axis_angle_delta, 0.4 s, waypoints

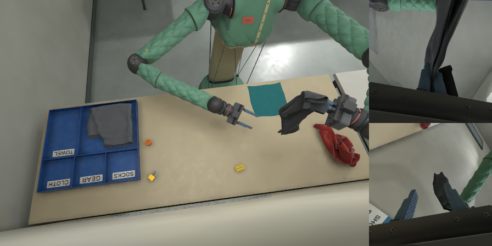R 751 -147 311, 54 84 -6, -71 50 50, 56. L 818 -60 641, -63 -78 -1, 78 -63 0, 4. Base. Camera 1086 -523 1237, -37 3 -93, 13 99 -2

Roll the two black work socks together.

right position: 0.2 -0.2 -0.6; rotation: -0.55 -0.84 0.04 42.3
left position: 0.0 0.0 0.0; rotation: -0.69 -0.72 -0.11 0.1; gripper: 0.0
base: 0.0 0.0 0.0
